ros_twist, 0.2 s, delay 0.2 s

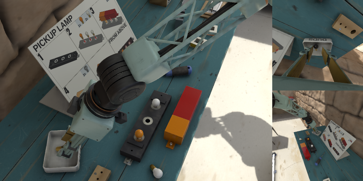R 999 718 52, 47 18 -86, -34 94 0, 42. Camera 623 1045 801, 28 -60 -75, -90 -43 0

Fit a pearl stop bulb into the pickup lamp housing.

twist: {linear: {x: -0.155, y: -0.024, z: 0.051}, angular: {x: 0.03, y: -0.06, z: -0.50}}
gripper: {position: 0.042}
